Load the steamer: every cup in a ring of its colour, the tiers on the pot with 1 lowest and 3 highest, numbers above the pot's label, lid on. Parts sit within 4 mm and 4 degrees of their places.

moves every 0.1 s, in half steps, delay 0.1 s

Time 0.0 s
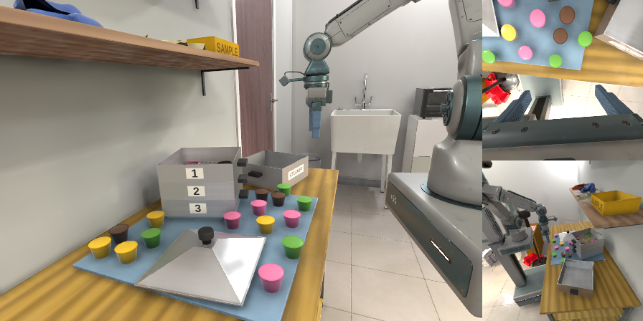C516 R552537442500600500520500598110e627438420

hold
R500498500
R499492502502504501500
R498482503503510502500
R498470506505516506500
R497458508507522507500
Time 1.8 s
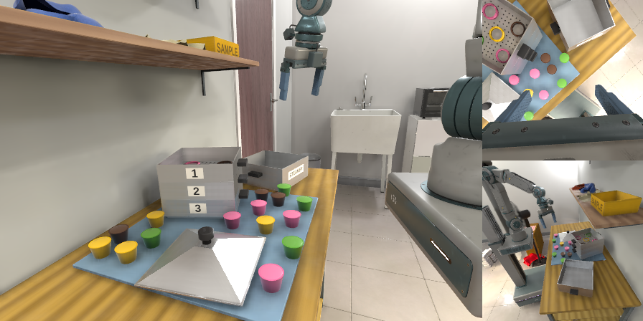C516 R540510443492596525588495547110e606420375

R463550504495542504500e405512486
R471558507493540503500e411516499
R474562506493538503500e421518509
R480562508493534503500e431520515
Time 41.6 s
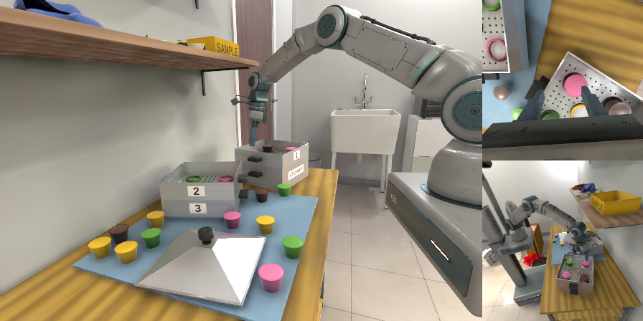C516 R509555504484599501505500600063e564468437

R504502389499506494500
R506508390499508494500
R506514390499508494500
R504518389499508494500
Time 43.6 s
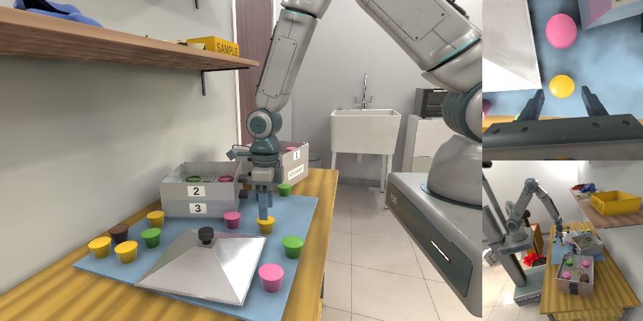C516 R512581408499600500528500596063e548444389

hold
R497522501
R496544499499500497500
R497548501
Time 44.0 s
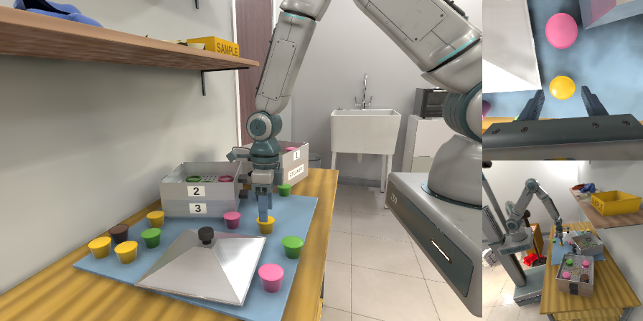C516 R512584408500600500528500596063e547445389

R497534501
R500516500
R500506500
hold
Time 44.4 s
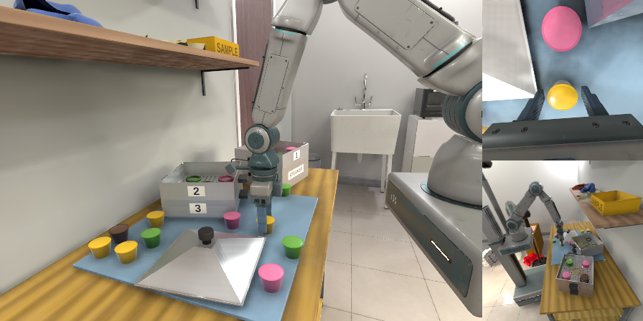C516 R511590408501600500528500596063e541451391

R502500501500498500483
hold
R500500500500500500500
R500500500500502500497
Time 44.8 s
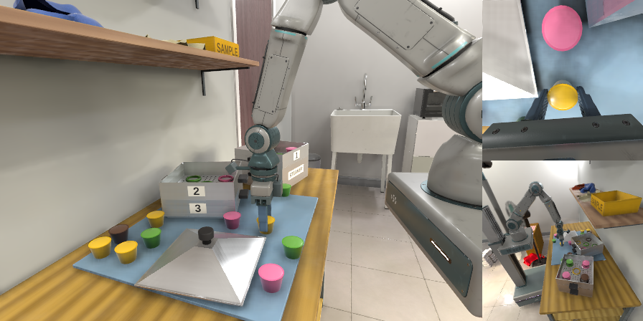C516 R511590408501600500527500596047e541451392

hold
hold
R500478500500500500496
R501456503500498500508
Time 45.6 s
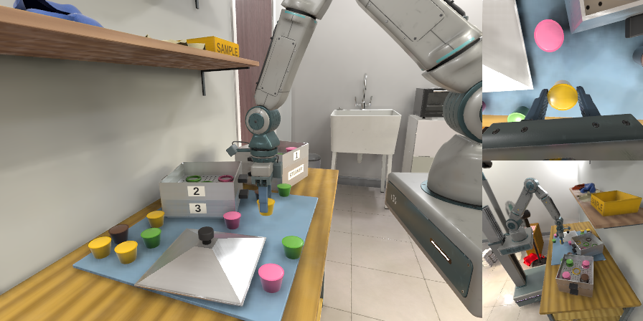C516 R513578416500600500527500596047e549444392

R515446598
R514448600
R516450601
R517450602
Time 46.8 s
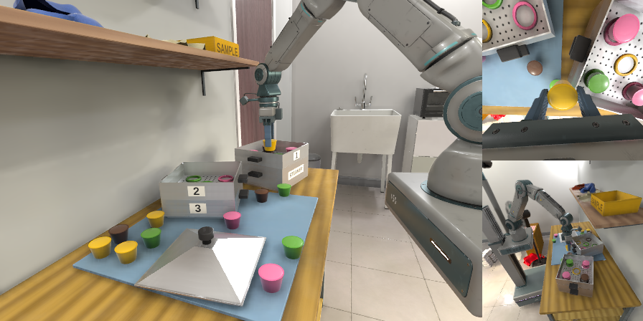C516 R524550480501600500527500596047e565445416

R519484610
R518494612
R517506606
R515516595
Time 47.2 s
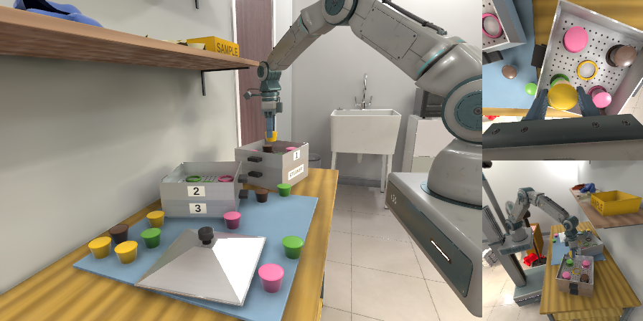C516 R528548502501600500527500596047e566455428

R512526571
R507530546
R501520523
R500506507
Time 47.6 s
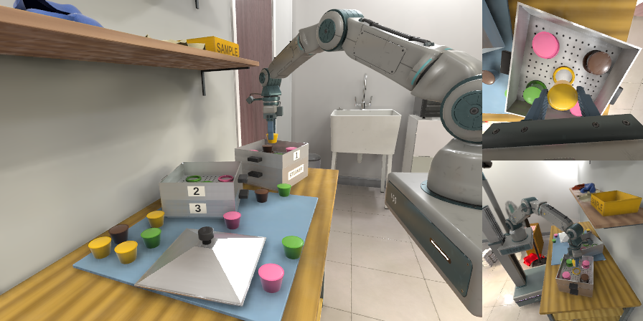C516 R531553516501600500527500596047e566469439

hold
hold
R500528500499500502500
R500554500
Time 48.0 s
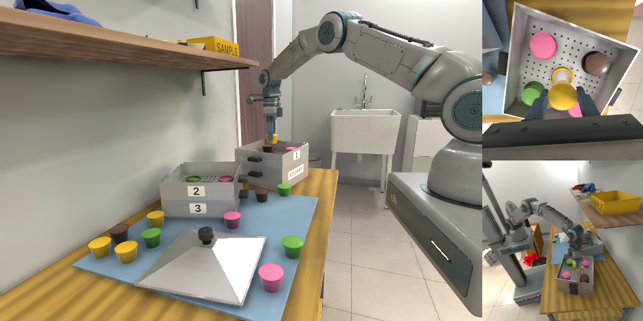C516 R530553516501600500527499596047e566470439

R500572500
R500564500
R500546500
R500524500500500500516
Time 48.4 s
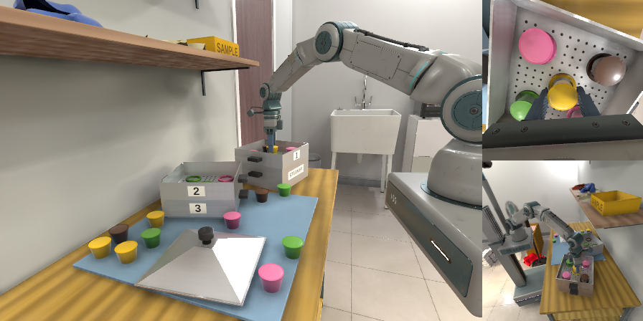C516 R530567516500600500527500596047e565475442

R500510500
hold
hold
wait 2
R500476500
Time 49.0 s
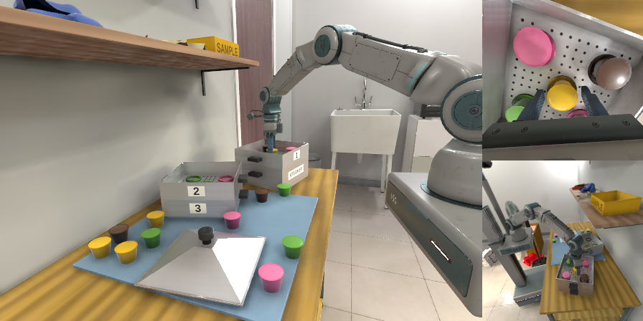C516 R530569516500600499527500596063e565477443

R504452498502502501500
R519434494503508502500
R539434486502514504500
R567448471502520508500e539414461
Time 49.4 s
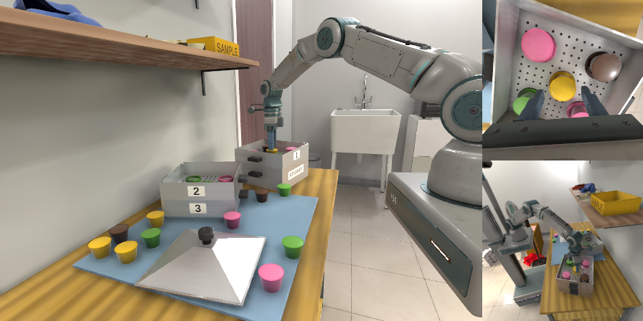C516 R532561516500600501529499596063e566471440

R587466455503526509500
R589482435505530511500
R578494423506532512500
R554512408506532512500
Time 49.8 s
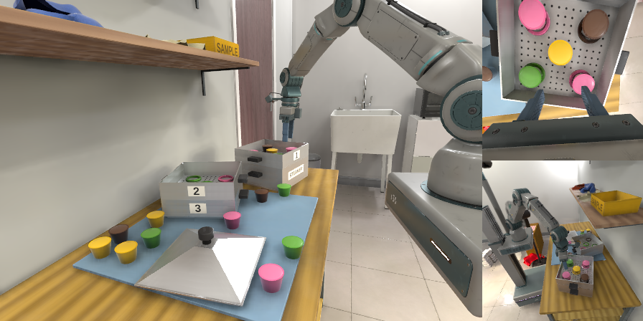C516 R547553507493600504546499589063e575453431

R526528399505532511500
R494544399506530509500
R470554406507530507500
R449562419507530507500
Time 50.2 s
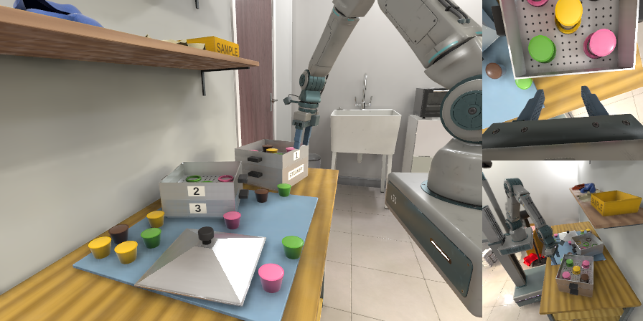C516 R553558487487598512565500576063e580440419

R438566431509532508500
R437568444509532508500
R439564455510530507500
R450556470508524506500
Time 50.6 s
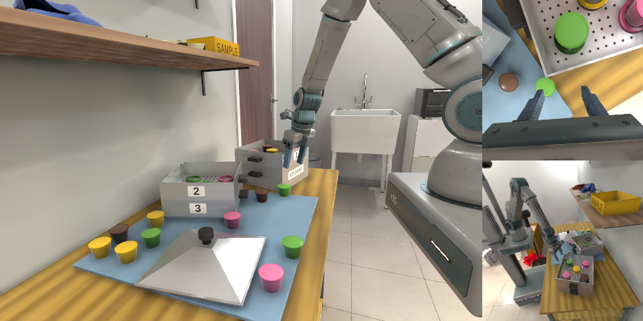C516 R541571473485597521580500560063e571442415

R465544481507518505500
R484526491
hold
R500500500500500500500
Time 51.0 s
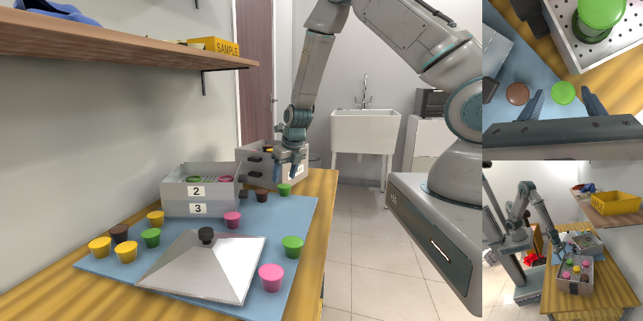C516 R534581468485595528588500548063e561447415

hold
hold
R500522500
R500542500497500501500
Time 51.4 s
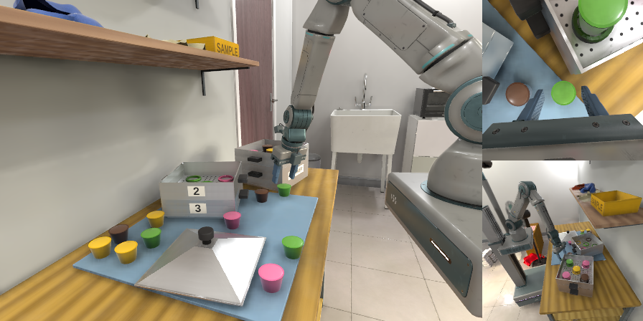C516 R534581468485595528588499548063e561447415

R500548500
R500534500
R499518497
hold
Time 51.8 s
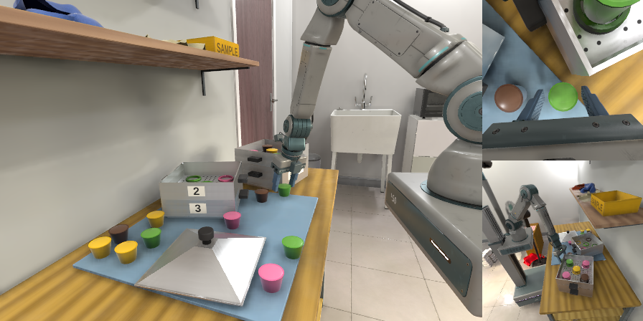C516 R534589468485595527588500548063e560453421

hold
R501500498500500500482
hold
hold
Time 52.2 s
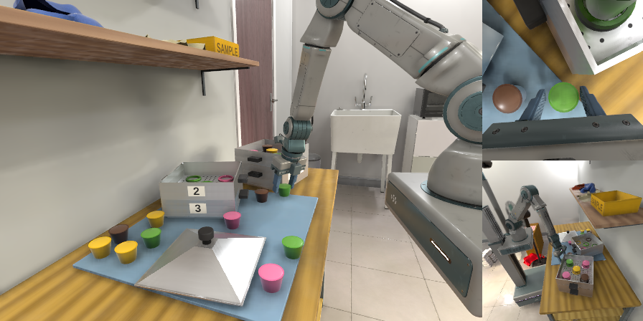C516 R533590468485595527588500548047e560453422

hold
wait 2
R500478500
R498454499
R488430492500498500500
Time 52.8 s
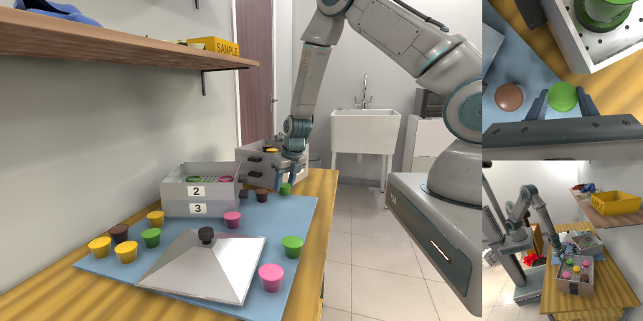C516 R533587468485595527588500548047e561452421

R474420482500496500500
R453416473500494500500
R438418467500494500500
R425426465501494498500
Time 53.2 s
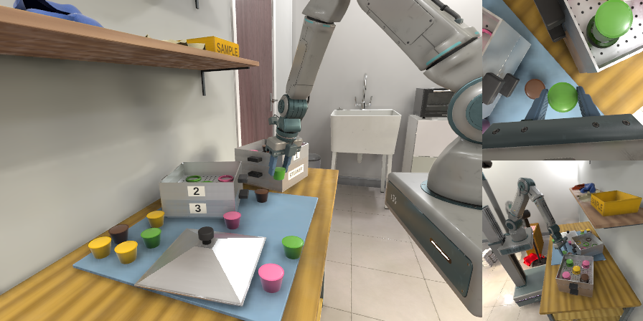C516 R527571464484595526586501551047e560443407

R416436466501494498500
R407446470500492500500
R401454475500492500500
R397466480500492500500
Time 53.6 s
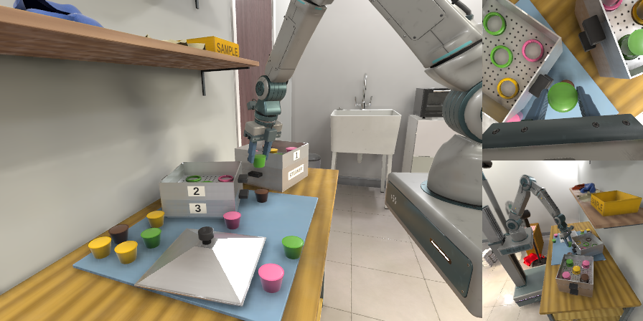C516 R509558458483595525583500555047e554440392

R390476483500492500500
R390486490500494500500
R390494497500494500500
R396506503500492500500
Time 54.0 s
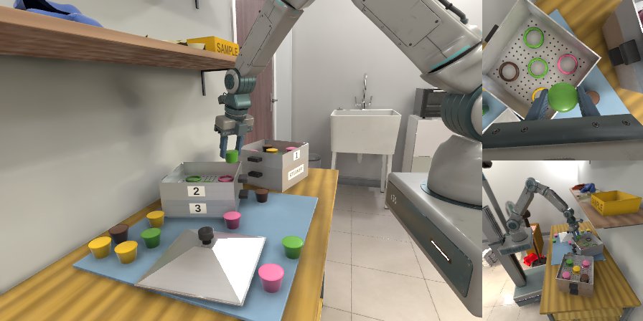C516 R486553455482595524581500559047e545445386

R406514510500492500500
R428522513501494503500
R450524512501496503500e469544510
R477516506e481526504
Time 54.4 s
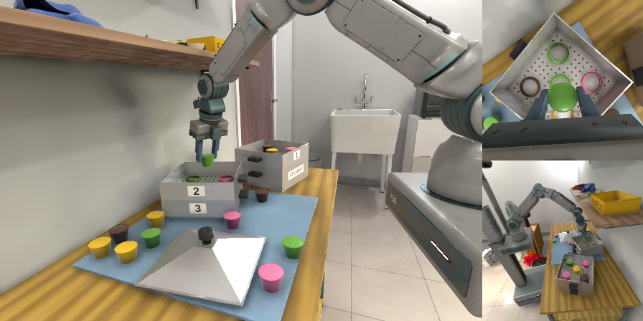C516 R468557457481595524578500563047e535456389

R492506502
hold
hold
R500528500
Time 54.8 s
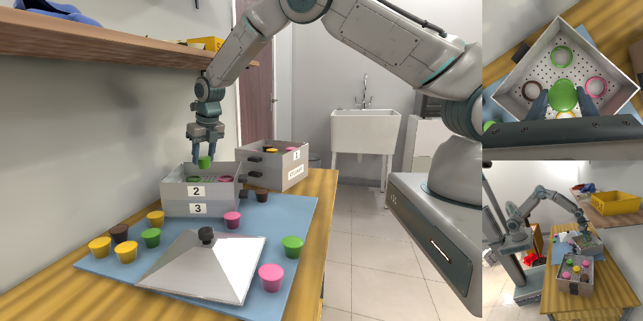C516 R467558458480595524577500563047e533460389

R499554502
R501570503
R499564502
R501546498
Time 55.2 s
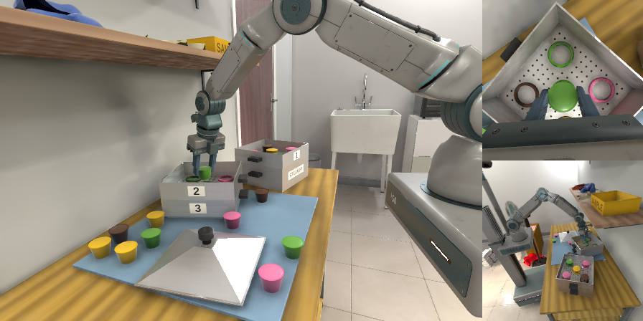C516 R466569458481595524578500563047e531464391

R501526498500500500516
R502508501
hold
hold
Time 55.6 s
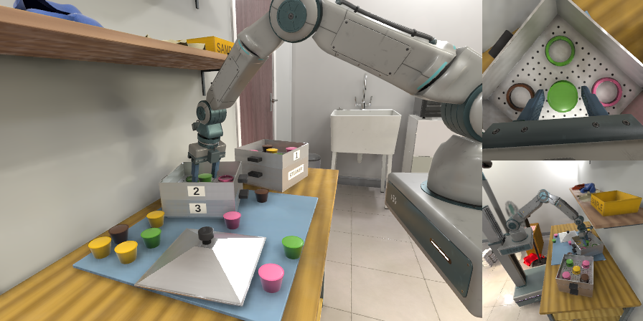C516 R466574458480595524578500563063e529467392

hold
hold
R500478500
R502456501
R511434502500502500500
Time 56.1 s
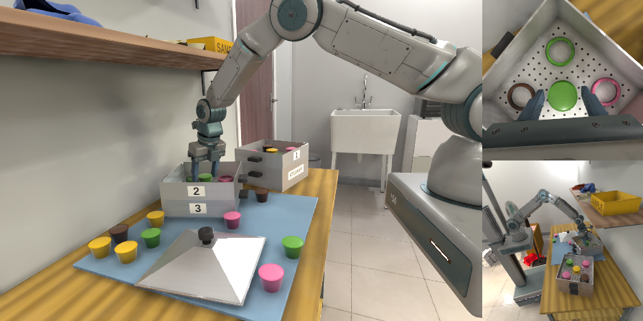C516 R466571458480595524578500563063e529467392

R527426504498506499500
R551424504497510498500
R574428502495512497500
R584432490495512497500
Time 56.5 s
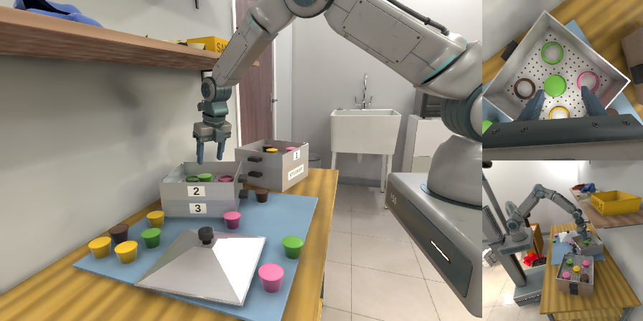C516 R474556459482596523581501559063e535457390

R584438473496512495500
R569454443498512496500
R550474418498512496500
R525504403495512497500
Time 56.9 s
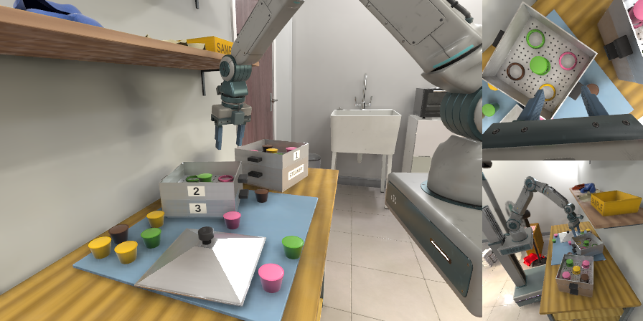C516 R490545451486597522585500552063e546443383

R508532401495512497500
R497560410495512497500
R491576418495512497500
R492586431495512497500
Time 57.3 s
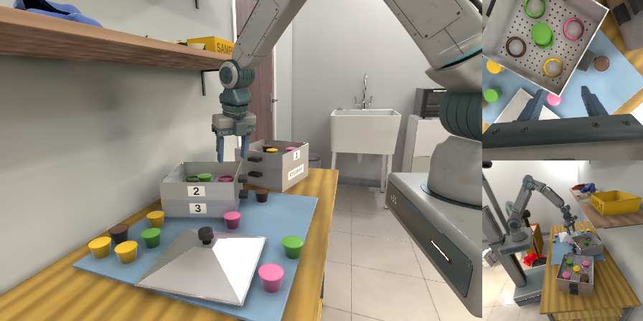C516 R491553431490597520589500545063e548441372

R492590441495512497500
R496590453497512498500
R498588464497512498500
R501574477496510499500
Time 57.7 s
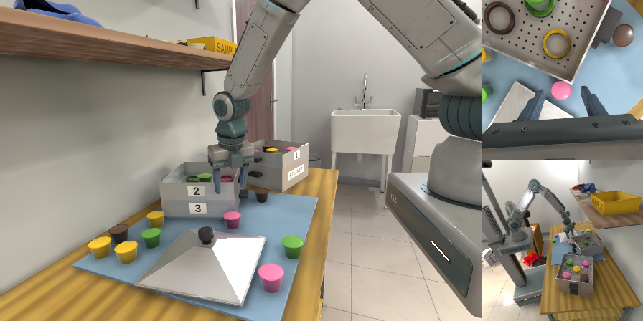C516 R489571420493598518593500536063e539449367

R502556487496508499500
R503528495
R501510498
R500500500
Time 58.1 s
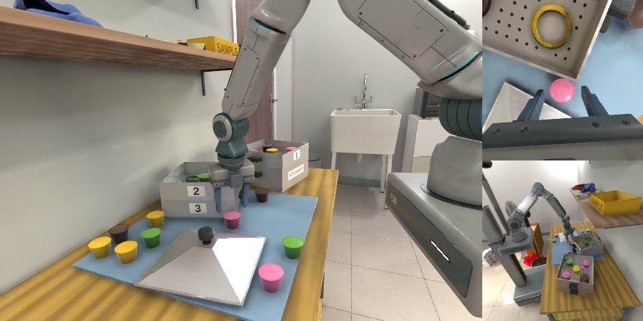C516 R489581417495599516595500532063e533455368

hold
R500502500
R498522499
R498542499502498501500
R497544501
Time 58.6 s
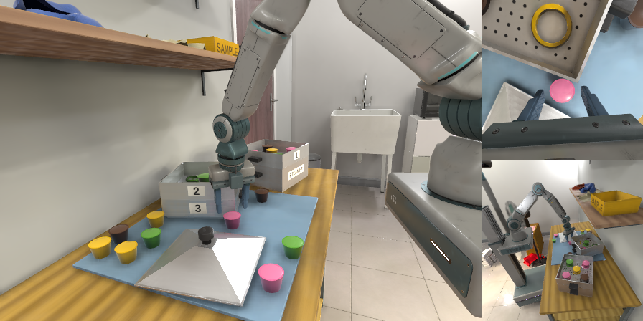C516 R489583417495599516595500532063e532456369

R500532500
R500516500
hold
hold
